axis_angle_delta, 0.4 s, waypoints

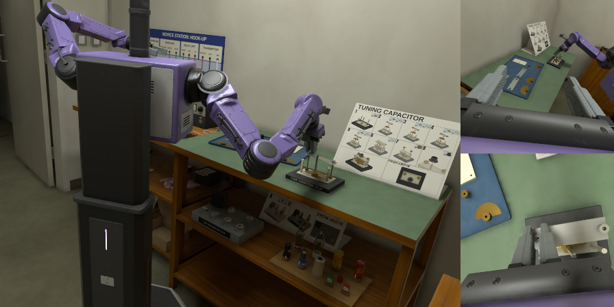R 308 -587 115, 47 -19 -86, -47 -88 -7, 13. L 531 133 393, -3 -98 -19, -100 3 0, 94. Base. Camera -1029 -519 511, 93 17 -32, 21 -97 9

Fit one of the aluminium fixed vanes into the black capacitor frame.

right position: 0.0 -0.2 -1.2; rotation: 0.05 0.09 -1.00 0.5; gripper: 0.0
left position: 0.0 0.0 -0.1
base: 0.0 0.0 0.0
